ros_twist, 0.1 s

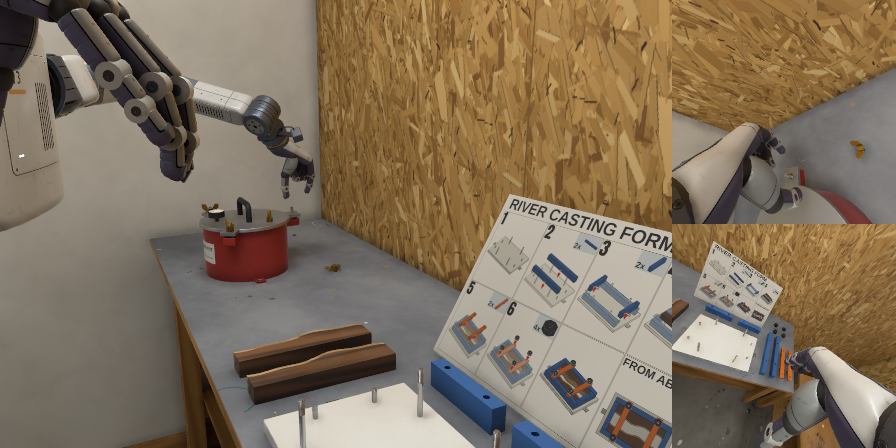R 344 -480 412, 0 0 -100, 100 0 0, 96, tips 15 -12 123, 21 106 124, 4 106 125, -13 107 122, -28 104 102. L 521 542 199, -7 13 -99, -78 -63 -3, 35, tips 15 -12 124, 15 -81 125, 6 -43 74, -10 -41 66, -21 -39 60. Camera 457 -822 450, 11 96 -24, 99 -12 -2

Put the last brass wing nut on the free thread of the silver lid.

right_twist: {linear: {x: 0.000, y: 0.000, z: 0.000}, angular: {x: 0.00, y: 0.00, z: 0.00}}
right_gripper: {position: 0.096}
right_thumb: {thumb_x: 0.000, thumb_y: 0.000, thumb_z: 0.000}
right_index: {index_x: 0.000, index_y: 0.000, index_z: 0.000}
right_middle: {middle_x: 0.000, middle_y: 0.000, middle_z: 0.000}
right_ring: {ring_x: 0.000, ring_y: 0.000, ring_z: 0.000}
right_little: {little_x: 0.000, little_y: 0.000, little_z: 0.000}
left_twist: {linear: {x: 0.098, y: -0.064, z: -0.186}, angular: {x: 0.07, y: 0.03, z: -0.42}}
left_gripper: {position: 0.036}
left_thumb: {thumb_x: 0.000, thumb_y: 0.000, thumb_z: 0.000}
left_index: {index_x: 0.000, index_y: 0.000, index_z: 0.000}
left_middle: {middle_x: 0.000, middle_y: 0.000, middle_z: 0.000}
left_ring: {ring_x: 0.000, ring_y: 0.000, ring_z: 0.000}
left_little: {little_x: 0.000, little_y: 0.000, little_z: 0.000}
